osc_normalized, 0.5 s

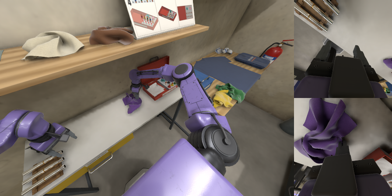R 596 -323 13, -4 6 -100, 67 -74 -7, 2. L 457 160 131, 0 0 -100, 51 -86 0, 74. Base. Head -38 48. Camera 111 -48 616, 53 -41 -74, -62 -79 0

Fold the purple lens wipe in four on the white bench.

[-0.063, 0.044, 0.194, 0.015, -0.056, -0.045, 1.00, 0.000, 0.000, 0.000, 0.000, 0.000, 0.000, -0.57, 0.000, 0.000, 0.000, 0.000, 0.000]
